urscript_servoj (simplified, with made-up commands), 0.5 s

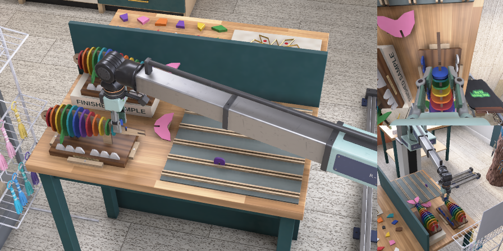R joints 14 92 256 256 0 -91 -14, 992 -235 117, 1 1 -100, 0 100 1, 35. Torso joints 654. Base. Camera 412 955 1384, 20 -68 -70, -97 -25 -4
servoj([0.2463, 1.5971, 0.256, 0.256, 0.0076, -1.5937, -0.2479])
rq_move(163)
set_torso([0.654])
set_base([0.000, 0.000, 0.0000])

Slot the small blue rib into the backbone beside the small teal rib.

servoj([0.2441, 1.5859, 0.258, 0.258, 0.0016, -1.5882, -0.2459])
rq_move(255)
